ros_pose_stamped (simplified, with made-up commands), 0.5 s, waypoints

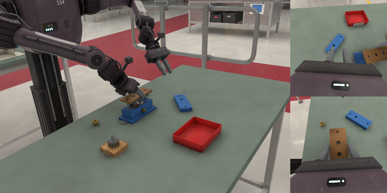R 471 134 99, -7 68 -73, 100 10 0, 58. L 485 323 148, 70 -12 -70, -16 -99 0, 25. Base. Camera 1230 -542 552, -66 63 -42, 71 70 -6
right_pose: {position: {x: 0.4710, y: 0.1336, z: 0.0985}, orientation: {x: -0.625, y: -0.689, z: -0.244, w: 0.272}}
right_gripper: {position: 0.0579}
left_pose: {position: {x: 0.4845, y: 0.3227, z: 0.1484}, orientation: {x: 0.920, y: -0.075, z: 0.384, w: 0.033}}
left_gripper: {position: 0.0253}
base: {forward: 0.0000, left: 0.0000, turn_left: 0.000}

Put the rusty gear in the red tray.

right_pose: {position: {x: 0.4663, y: 0.1004, z: 0.1490}, orientation: {x: -0.634, y: -0.680, z: -0.250, w: 0.270}}
right_gripper: {position: 0.0478}
left_pose: {position: {x: 0.4843, y: 0.3224, z: 0.1483}, orientation: {x: 0.920, y: -0.075, z: 0.384, w: 0.033}}
base: {forward: 0.0001, left: 0.0001, turn_left: 0.000}
